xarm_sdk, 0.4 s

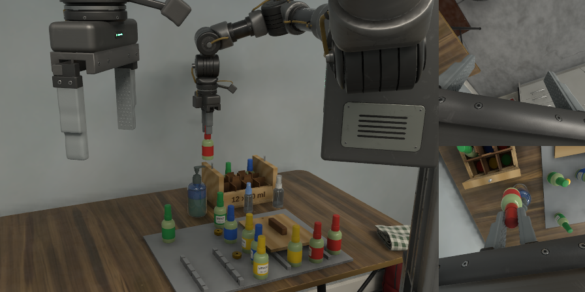R 507 -543 1036, 0 0 -100, -61 80 0, 19. L 368 445 1300, 0 0 -100, 0 100 0, 110. Base. Camera 127 914 1441, 22 -93 -29, -97 -23 0
right.set_servo_cartesian([507.0, -543.5, 1035.6, 179.8, 0.0, -142.7])
right.set_gripper_position(144)
left.set_servo_cartesian([368.0, 445.1, 1300.3, -180.0, 0.0, -180.0])
left.set_gripper_position(850)
base.move(0.0, 0.0, 0.0)

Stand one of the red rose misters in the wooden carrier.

right.set_servo_cartesian([505.0, -639.4, 1018.1, 179.9, 0.0, -143.1])
right.set_gripper_position(98)
left.set_servo_cartesian([367.9, 445.2, 1299.9, -180.0, 0.0, -180.0])
base.move(0.1, 0.0, 0.0)
